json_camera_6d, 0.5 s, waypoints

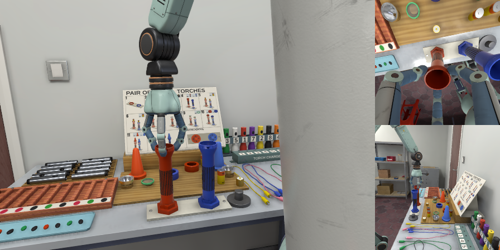R -59 57 583, 3 98 20, 86 7 -50, 45, tips 0 -30 147, 26 15 147, -27 15 146. Base. Camera 351, -3 -98 -19
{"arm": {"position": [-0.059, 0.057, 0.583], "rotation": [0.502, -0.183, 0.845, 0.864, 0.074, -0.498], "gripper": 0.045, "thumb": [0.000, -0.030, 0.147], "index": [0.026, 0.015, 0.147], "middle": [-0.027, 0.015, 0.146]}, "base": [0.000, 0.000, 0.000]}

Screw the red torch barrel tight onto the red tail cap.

{"arm": {"position": [-0.060, 0.057, 0.583], "rotation": [0.011, -0.196, 0.981, 1.000, -0.024, -0.016], "gripper": 0.056, "thumb": [0.000, -0.036, 0.147], "index": [0.032, 0.018, 0.147], "middle": [-0.030, 0.017, 0.146]}, "base": [0.000, 0.000, 0.000]}
